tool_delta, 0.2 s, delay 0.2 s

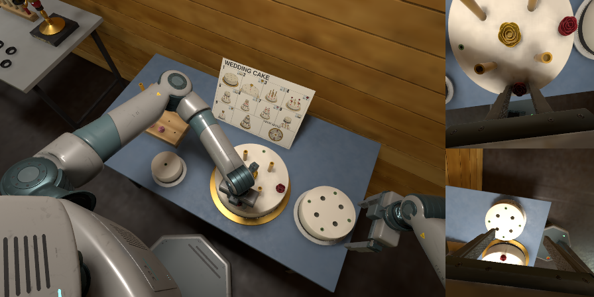R 375 820 142, -12 99 7, -48 0 -88, 128. L 24 990 260, 0 100 1, 88 1 -48, 47. Base. Camera 1116, -3 90 44, 100 3 0

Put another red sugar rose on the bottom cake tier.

R500500500500500500500 L507482431500500499500 B500500500
